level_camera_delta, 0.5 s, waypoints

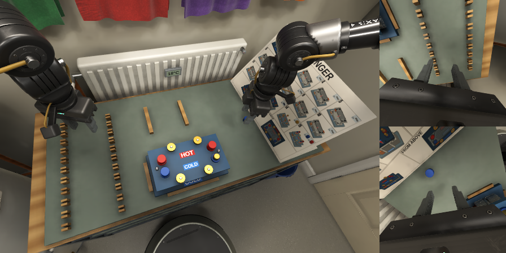R 269 527 350, 0 100 -1, -4 -1 -100, 46. L -250 484 246, 0 100 0, -99 0 11, 46. Base. Camera 638, 10 87 48, 99 -12 0

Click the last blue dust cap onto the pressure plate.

R542525533500479500500 L500500500 B500500500
